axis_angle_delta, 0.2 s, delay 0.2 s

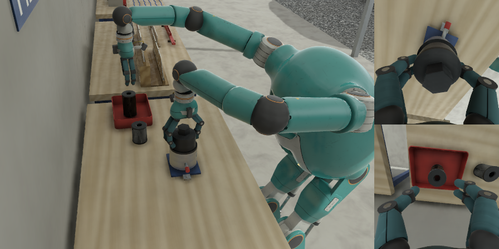R 618 -375 176, 0 -1 -100, -2 100 -1, 69, tips 0 -44 146, 12 43 147, -12 43 147. L 517 -2 110, 0 0 -100, -99 -13 0, 72, tips 0 47 145, 12 -43 147, -12 -43 147. Base. Camera 840 885 775, -30 -79 -54, -94 34 2

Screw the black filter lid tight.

right position: 0.0 0.0 0.0; gripper: 7.0; thumb: 0.0 0.0 0.0; index: 0.0 0.0 0.0; middle: 0.0 0.0 0.0
left position: 0.0 0.0 0.0; rotation: -0.01 0.03 -1.00 2.0; gripper: 8.5; thumb: 0.0 0.9 0.0; index: 0.0 -1.0 0.0; middle: 0.0 -1.0 0.0
base: 0.0 0.0 0.0
